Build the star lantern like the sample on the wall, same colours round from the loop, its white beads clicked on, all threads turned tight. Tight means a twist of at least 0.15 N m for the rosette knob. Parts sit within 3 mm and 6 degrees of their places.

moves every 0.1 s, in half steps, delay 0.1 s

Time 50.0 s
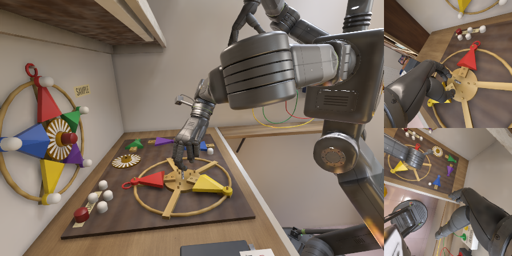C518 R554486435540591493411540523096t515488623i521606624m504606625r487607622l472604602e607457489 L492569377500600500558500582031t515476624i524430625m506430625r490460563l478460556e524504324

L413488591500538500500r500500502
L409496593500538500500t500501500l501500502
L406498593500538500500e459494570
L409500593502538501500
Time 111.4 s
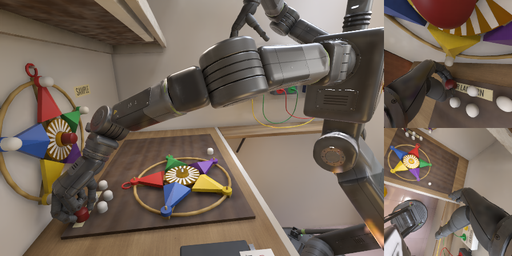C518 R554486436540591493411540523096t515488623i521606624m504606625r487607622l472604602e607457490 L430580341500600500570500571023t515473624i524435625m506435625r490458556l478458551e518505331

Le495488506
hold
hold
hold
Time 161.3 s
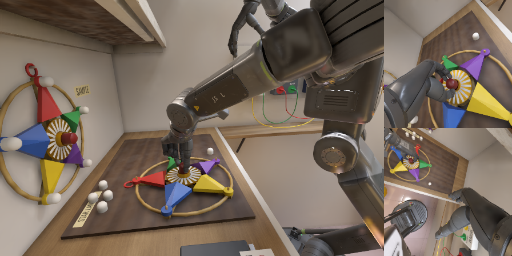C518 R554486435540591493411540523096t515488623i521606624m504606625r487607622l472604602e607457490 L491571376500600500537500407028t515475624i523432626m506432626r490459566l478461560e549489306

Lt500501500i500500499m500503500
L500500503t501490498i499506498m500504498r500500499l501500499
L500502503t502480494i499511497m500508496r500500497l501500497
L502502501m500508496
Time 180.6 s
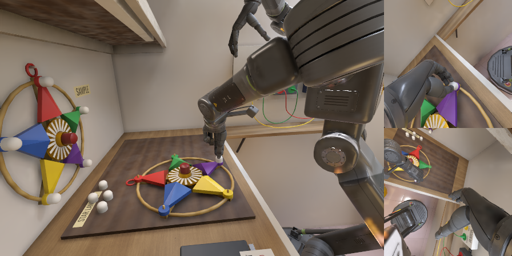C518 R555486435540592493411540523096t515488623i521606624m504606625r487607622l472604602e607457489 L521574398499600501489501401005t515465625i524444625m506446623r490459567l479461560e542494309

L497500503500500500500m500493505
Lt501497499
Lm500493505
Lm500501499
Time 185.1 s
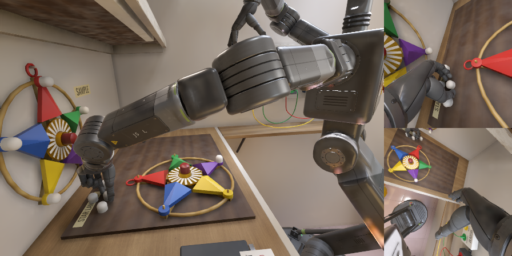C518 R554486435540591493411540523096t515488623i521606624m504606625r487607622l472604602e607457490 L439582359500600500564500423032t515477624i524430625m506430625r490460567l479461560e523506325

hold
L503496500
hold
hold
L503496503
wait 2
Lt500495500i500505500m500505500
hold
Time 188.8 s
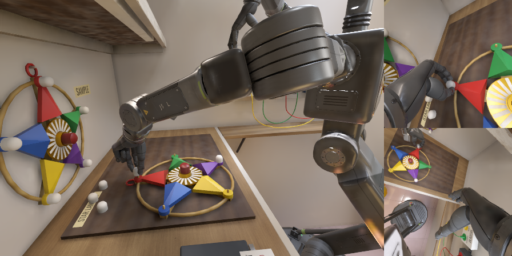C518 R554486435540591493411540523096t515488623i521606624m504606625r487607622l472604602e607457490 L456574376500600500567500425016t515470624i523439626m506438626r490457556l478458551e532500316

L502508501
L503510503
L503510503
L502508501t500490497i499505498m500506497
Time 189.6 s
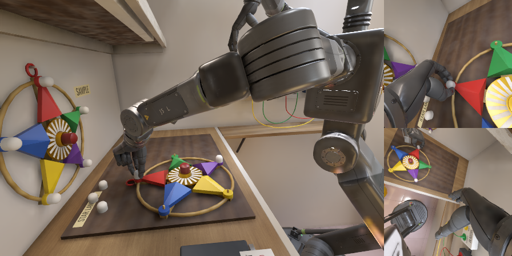C518 R554486435540591493411540523096t515488623i521606624m504606625r487607622l472604602e607457490 L456576376500600500567500426017t515470624i523439625m506438625r490457556l478458551e531500317

L502502501t501485496
Lt500489497i499505499m500506498
L502500501t500496499i500502499m500502499
L503496503t500501500i500499500m500499500
Lt500501500i500498500m500499500
Lt500502500i500498500m500498500
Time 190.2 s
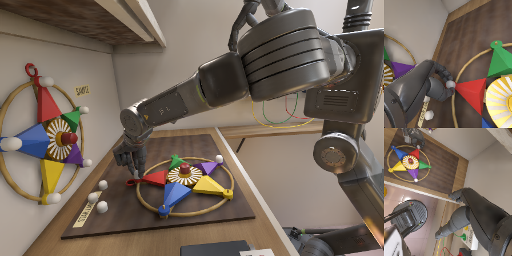C518 R554486435540591493411540523096t515488623i521606624m504606625r487607622l472604602e607457489 L456576376500600500567500426018t515471624i524439625m507437625r490457556l478458551e531500317

Lt500502500i500498500m500498500
L502494501t500505500i500495500m500494500r500501501l500501501
L502488501t500503500i500495500m500495500r500503503l500500503
L502480501t500501500i500496500m500497500r500502506l500501503
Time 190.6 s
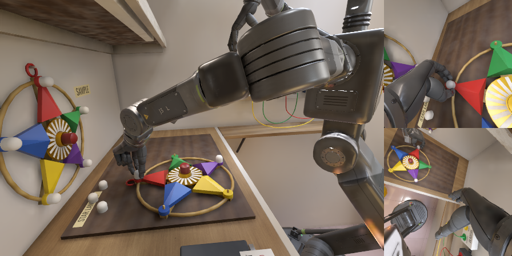C518 R554486435540591493411540523096t515488623i521606624m504606625r487607622l472604602e607457490 L456576376500600500567499425025t515474624i524435625m507434625r490458556l478459551e531500317

L503476503l501502506
L502476501r500500503
L502482501r500500502l500500503
Lr500500502l500500502
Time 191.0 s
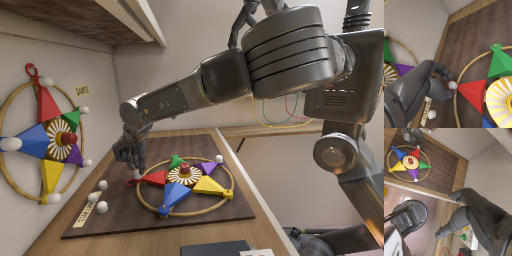C518 R554486435540591493411540523096t515488623i521606624m504606625r487607622l472604602e607457490 L456573376500600500567499426029t515476624i524432625m507431625r490460562l479461557e532499316

Lr500500502
Lr500500502
Lr500500502
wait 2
L502500504
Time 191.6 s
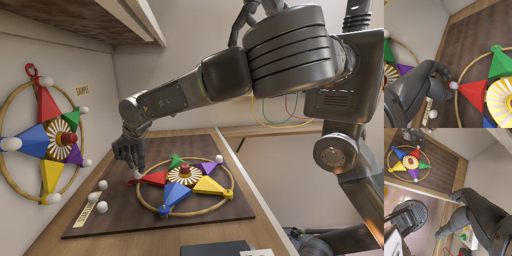C518 R554486435540591493411540523096t515488623i521606624m504606625r487607622l472604602e607457490 L456572376500600500567499426029t515475624i524432625m507431625r490460566l479461559e532499316

hold
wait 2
Lt500497500i500502500m500503500
Lt500491500i500508500m500509500
Lt500493500i500507500m500507500
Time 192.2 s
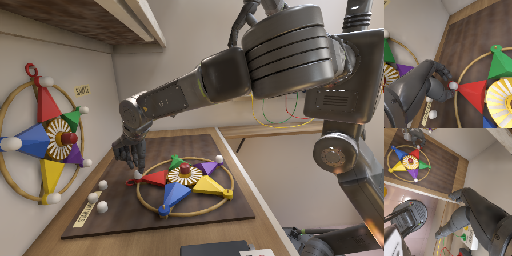C518 R554486435540591493411540523096t515488623i521606624m504606625r487607622l472604602e607457490 L456572376500600500567499425028t515475624i524432625m507432625r490460566l479461559e532499316

Lt501487497i499506499m499506498r500500499l500500499
Lt500499500i500502500m500502500r499500500l500500501
Lt500498500i500504500m500504500l500500501
Lt499500501r500500501
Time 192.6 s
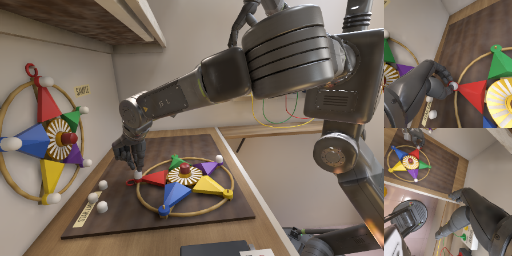C518 R554486435540591493411540523096t515488623i521606624m504606625r487607622l472604602e607457490 L456572376500600500567499425009t516464623i523440625m506440625r490460565l478461559e532499316

Lt500493498i499504499m500504498r501500500l501500500
Lt503475489i498512495m499512494r500499498l501500497
Lt500498500i500501500m500501500r500499500l501500500
Lt501490496i499505498m500504498r500500498l500500499
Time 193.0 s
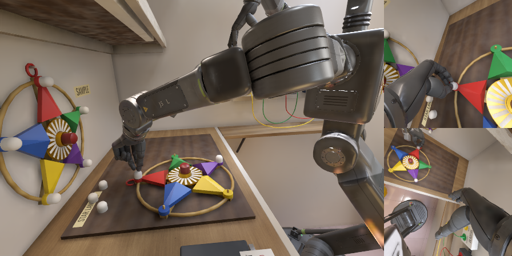C518 R554486435540591493411540523096t515488623i521606624m504606625r487607622l472604602e607457490 L456572376500600500567499425000t516456621i523446624m506446623r490460565l479461559e532499316

Lt500497499i499503499m500501500r500500497l500500497
L502496501502500501500t499508503i501498501m500496502r500500501l500500501
L500498500l500500502
Lr500500502l500500502
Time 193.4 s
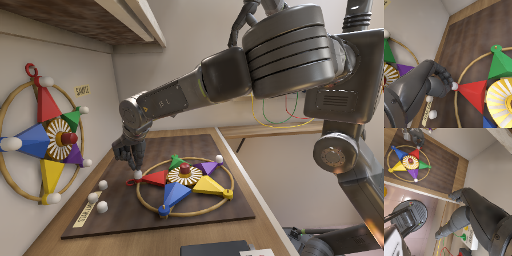C518 R554486435540591493411540523096t515488623i521606624m504606625r487607622l472604602e607457490 L456572376500600500567500426000t515459623i523445625m506445624r490460564l479461558e532499316

L500502500m500499501r500500501l500500501
L502504501
L502508501
L500508503
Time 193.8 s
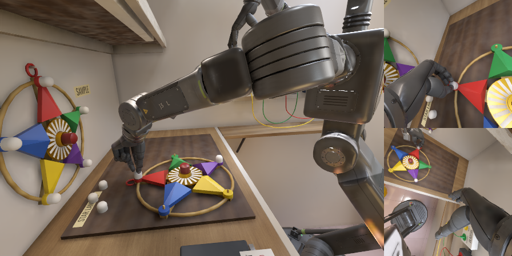C518 R554486435540591493411540523096t515488623i521606624m504606625r487607622l472604602e607457490 L456573376500600500567500425005t515463624i524444625m506443626r490460566l479461560e532499316

L502510501
L503514503499500502500
L503518503
L503520503t501499500
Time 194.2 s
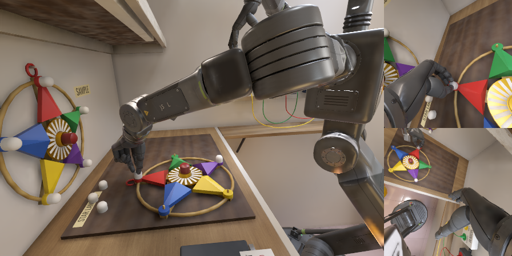C518 R554486435540592493411540523096t515488623i521606624m504606625r487607622l472604602e607457490 L455573376499600501567501426006t514464624i524444625m506442626r490460566l479461560e531500316

L502526501i500499500m500501499
L502530501
L503532503m501502499
L503536503i499499501
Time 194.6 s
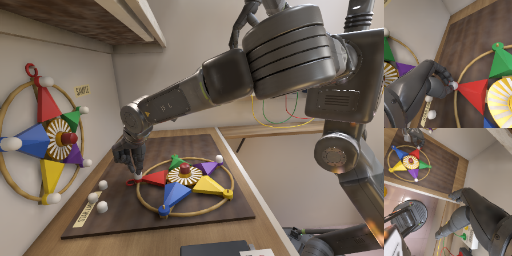C518 R555486435540592493411540522096t515488623i521606624m504606625r487607622l472604602e607457489 L455574376498600501567502426006t514464624i524443625m506442625r490460566l479461560e531500317

L503540503t501496499i499501500m500503499
L496502502500500500500t501493498i499503499m499504498r500500498l500500498
Lr500500497
Lr500500497l501500497
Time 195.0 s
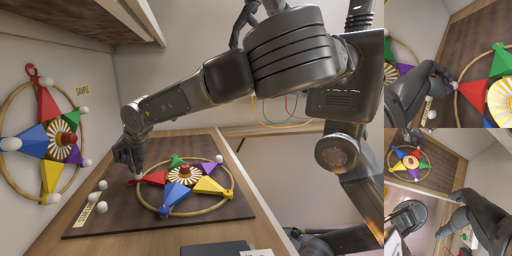C518 R554486435540591493411540523096t515488623i521606624m504606625r487607622l472604602e607457489 L455574376498600501567502426004t515463624i523443625m506443624r490460565l478461559e531500317

Lr500500497
Lm500501500r500499498l500499498
Lr500499498
L503504503
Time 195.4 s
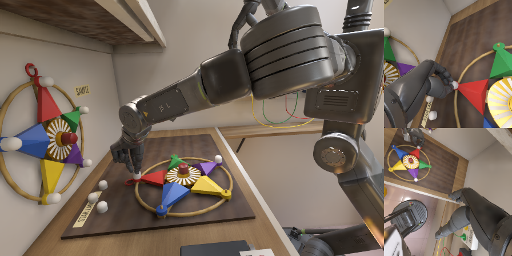C518 R554486435540591493411540523096t515488623i521606624m504606625r487607622l472604602e607457489 L454574376497600501567503426003t515462624i523444625m506444624r490459562l479460556e531500317

L502498504t500498499i500499500m500499500r499500500
L500488503498500499500t500507500i500493500m500493500r500500502l500500502
L497480497498496499500t500514501i501487501m500487501l501501503
L493472489500490500500t500514501i500488501m500488501r500500502
L489474476500480500500i500493500r500500502l500501502
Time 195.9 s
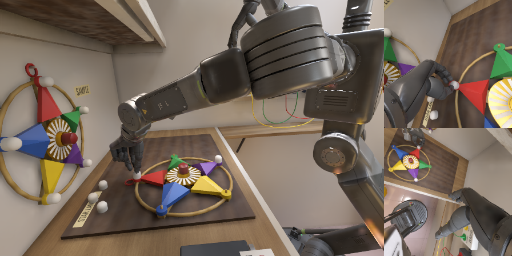C518 R554486435540591493411540523096t515488623i521606624m504606625r487607622l472604602e607457489 L454572375498600501568502427016t515468624i524437625m506437625r490459563l478460557e532499316

L482476462500470500500r500500502
L473484447498458499500l500500501
L468492438498452499500r500501501
L468496435498448499500r500501501
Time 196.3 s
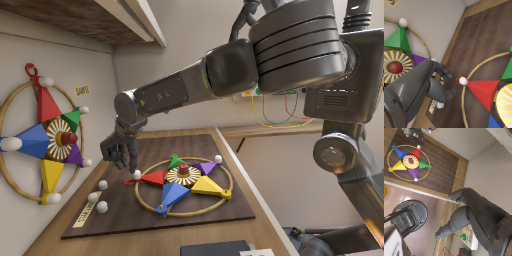C518 R554486435540591493411540523096t515488623i521606624m504606625r487607622l472604602e607457490 L450568368498600500581501441031t515476624i524430625m506430625r490459565l478461559e534497315

L466498434498448499500
L468502438500452500500
L473508447500458500500
L480514461498468499500
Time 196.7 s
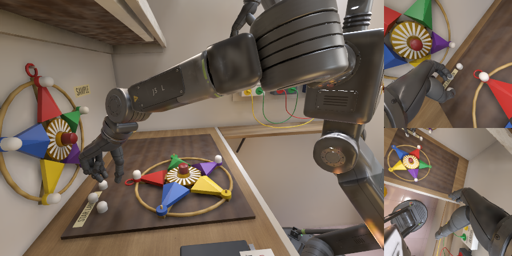C518 R554486435540591493411540523096t515488623i521606624m504606625r487607622l472604602e607457490 L443568355500600500596500473032t515477624i524430625m506430625r490460566l479461560e534496315

L486518473498478499500
L493518487500488500500
L498514496500494500500
L503506500
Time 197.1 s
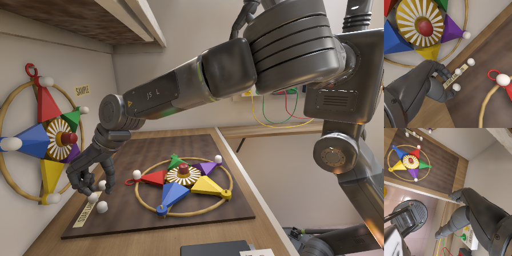C518 R554486435540591493411540523096t515488623i521606624m504606625r487607622l472604602e607457490 L440572348501600500599499489032t515477624i524430625m506430625r490460566l479461560e532497316

hold
L502498501
hold
hold
L502504501
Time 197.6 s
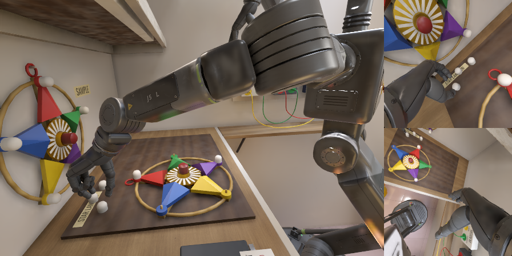C518 R554486435540591493411540523096t515488623i521606624m504606625r487607622l472604602e607457490 L440573348501600500600499490032t515477624i524430625m506430625r490460566l479461560e532498316

L502512501
L502522501500500503500
L502530501
L503530503
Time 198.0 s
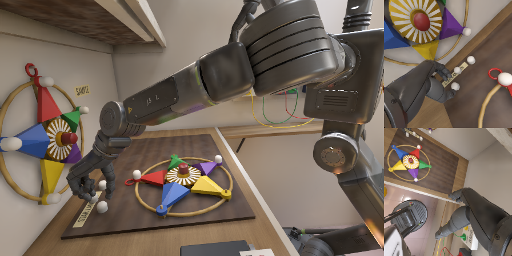C518 R554486435540591493411540523096t515488623i521606624m504606625r487607622l472604602e607457490 L440575348500600500600500490032t515477624i524430625m506430625r490460566l479461560e531498317

L503526503
L502518501
L502510501
hold
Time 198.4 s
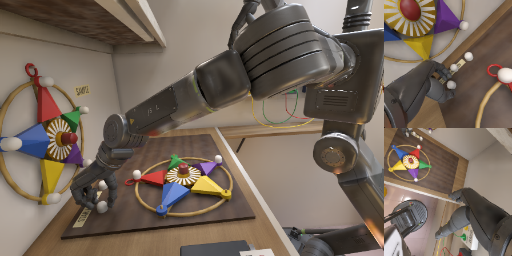C518 R554486435540591493411540523096t515488623i521606624m504606625r487607622l472604602e607457490 L440581348500600500600500490032t515477624i524430625m506430625r490460566l479461560e530499318

hold
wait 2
Lt500497500i500502500m500503500
Lt500495500i500504500m500505500
Li500504500m500505500
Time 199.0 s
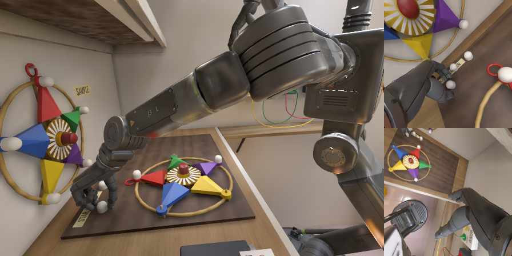C518 R554486435540591493411540523096t515488623i521606624m504606625r487607622l472604602e607457490 L440582348499600500600501490031t515476624i524430625m506430625r490460566l479461560e530499318

Lt500496500i500504500m500505500
Lt500496500i500504500m500505500
Lt500496500i500504500m500505500
Lt499501500i500505500m500500499
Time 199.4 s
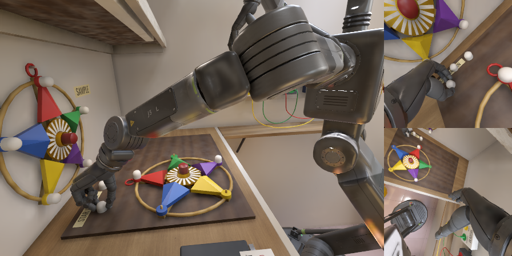C518 R554486435540591493411540523096t515488623i521606624m504606625r487607622l472604602e607457490 L440582348499600500600501490020t516471624i524436625m506436626r490460566l479461560e530499318

Li500505500
Lt500493498i500501499m500504498
Lt501486497i499502499m500507499r500500497l500500498
Lt502489497i499501499m500505499l501500497
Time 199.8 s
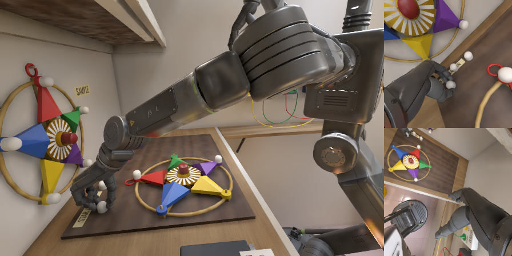C518 R554486435540591493411540523096t515488623i521606624m504606625r487607622l472604602e607457490 L440582348499600500600501490019t515472625i524439626m506437625r490460566l479461560e530499318

L502492501t501490497i499503499m500506498r500500497
L503486503t501490497i499504498r500500497l501499497
L503472503i499505498r500500497
L509460502500498500500t500489498r500500497l500500498
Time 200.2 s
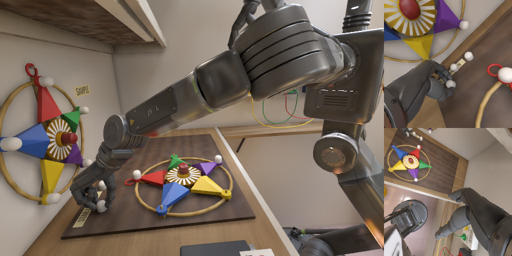C518 R554486435540591493411540523096t515488623i521606624m504606625r487607622l472604602e607457490 L440581348500600500600500490017t516470624i523438625m506438626r490460562l479461556e530499318

L525450497500496500500m500507497r500500497l500500498
L545448495500494500500e540476470
L572452491500490500500t500489497i500504499r500499498l500499498
L594462489501486498500t500487496i500505499l500499498
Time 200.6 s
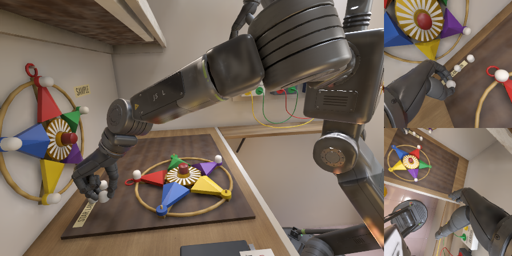C518 R554486435540591493411540522096t515488623i521606624m504606625r487607622l472604602e607457490 L444572347499600500600501493017t516470625i523438625m506438625r491460559l479460553e535495314

L611476484501484498500t500486496m500508497r499499499
L618488485501482498500i499506499r499499499l500499499
L608502488500484497500i499506498
L590514491500488497500r500499499e556484479
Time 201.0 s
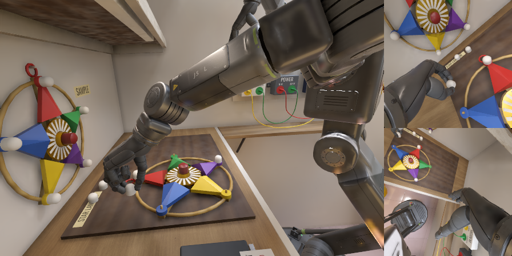C518 R554486435540591493411540523096t515488623i521606624m504606625r487607622l472604602e607457490 L464567344499600500600501503016t516469625i524438625m507438625r490459557l478459552e550486306

L562524494501492498500m499509496r500498499
L539528496501494498500
L518522500
L506516502
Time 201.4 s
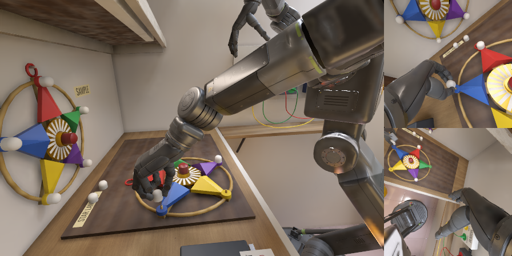C518 R554486435540591493411540523096t515488623i521606624m504606625r487607622l472604602e607457489 L478571342500600501599500510016t516470625i524438625m506438625r490457556l478458551e559484303

L502508504
hold
hold
hold
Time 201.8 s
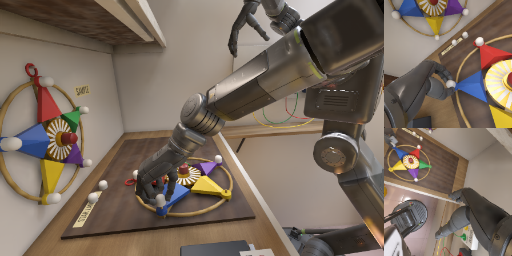C518 R554486435540591493411540523096t515488623i521606624m504606625r487607622l472604602e607457490 L479573342500600501599500511016t516470625i524438625m506438625r490457556l478458551e558485303

L502498501497500500500
L500500500
L502504501
L502508501
L502510501t501486496
